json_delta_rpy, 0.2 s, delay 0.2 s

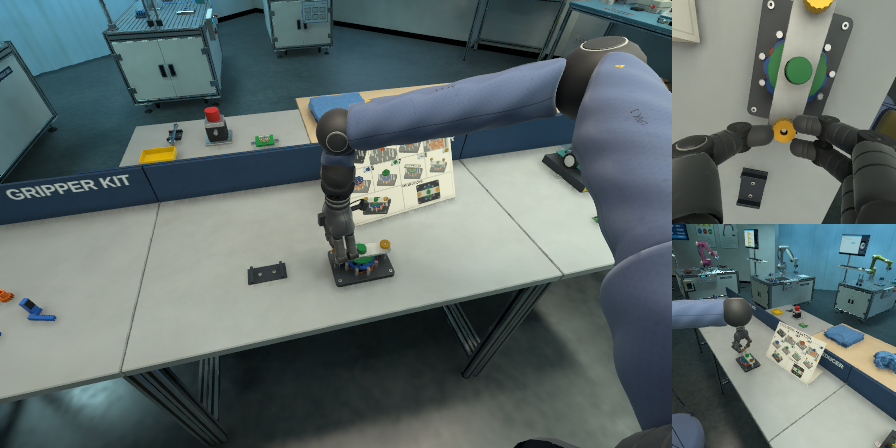R 704 -157 80, 1 1 -100, -99 -17 -1, 19, tips 0 -23 159, 15 19 160, -15 18 160. Base. Head -13 44. Camera 138 -25 755, 70 -16 -70, -23 -97 0

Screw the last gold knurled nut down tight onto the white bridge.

{"arm": {"position": {"x": 0.8, "y": -0.2, "z": 0.0}, "rotation": {"roll": 0.1, "pitch": 0.4, "yaw": -20.4}, "grip": 0.03}}
